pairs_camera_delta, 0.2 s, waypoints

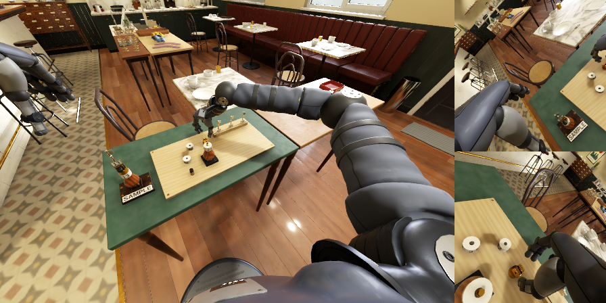R -96 -82 644, 0 67 74, -82 -42 38, 37, tips 15 21 124, 23 73 125, 7 73 125, -10 40 66, -21 39 59. L -332 -80 291, 0 67 74, 30 71 -64, 96, tips 15 12 123, 21 -106 124, 4 -106 125, -13 -107 122, -28 -104 102. Base. Camera 1335, 0 -67 -74

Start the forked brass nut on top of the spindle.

R: position x=-2 y=+7 z=+16 rotation rx=+0.5 ry=-4.0 rz=-4.4 grip=-1 thumb thumb_x=+0 thumb_y=+0 thumb_z=+0 index index_x=+0 index_y=+0 index_z=+0 middle middle_x=+0 middle_y=+0 middle_z=+0 ring ring_x=+0 ring_y=+0 ring_z=+0 little little_x=+0 little_y=+0 little_z=-1 | L: position x=+0 y=+0 z=+0 | base forward=+0 left=+0 turn_left=+0.0
